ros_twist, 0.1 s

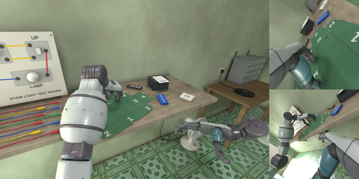R 673 -230 807, -22 93 -29, 97 21 -7, 119, tips 21 -45 130, 30 160 131, 6 160 132. L 1079 0 852, 40 14 -91, -37 93 -2, 81, tips 21 -8 153, 30 -108 155, 6 -109 154. Base. Camera 454 161 1250, 79 -40 -46, -44 -90 2

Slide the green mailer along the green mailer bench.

right_twist: {linear: {x: -0.010, y: 0.021, z: -0.060}, angular: {x: 0.00, y: 0.00, z: 0.00}}
right_gripper: {position: 0.119}
right_thumb: {thumb_x: 0.000, thumb_y: 0.000, thumb_z: 0.000}
right_index: {index_x: 0.000, index_y: 0.000, index_z: 0.000}
right_middle: {middle_x: 0.000, middle_y: 0.000, middle_z: 0.000}
left_twist: {linear: {x: 0.003, y: -0.002, z: -0.044}, angular: {x: 0.00, y: 0.00, z: 0.00}}
left_gripper: {position: 0.080}
left_thumb: {thumb_x: 0.000, thumb_y: 0.000, thumb_z: 0.000}
left_index: {index_x: 0.000, index_y: 0.000, index_z: 0.000}
left_middle: {middle_x: 0.000, middle_y: 0.000, middle_z: 0.000}
cmd_vel: {linear: {x: 0.000, y: 0.000}, angular: {z: 0.00}}
